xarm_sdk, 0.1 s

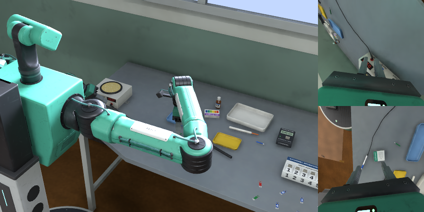R 398 -438 171, -1 0 -100, 96 29 -1, 62. L 518 50 56, 51 -55 -66, -3 76 -65, 20. Base. Camera -802 -993 1221, 71 39 -58, 49 -87 1
right.set_servo_cartesian([397.5, -438.0, 171.4, -179.5, -0.1, 107.1])
right.set_gripper_position(478)
left.set_servo_cartesian([518.4, 50.2, 56.4, -135.7, 22.1, -157.9])
left.set_gripper_position(157)
base.move(0.0, 0.0, 0.0)

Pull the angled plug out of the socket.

right.set_servo_cartesian([397.7, -438.0, 171.3, -179.5, -0.1, 107.0])
left.set_servo_cartesian([530.3, 44.7, 44.6, -135.6, 22.1, -158.3])
base.move(0.1, 0.0, 0.0)
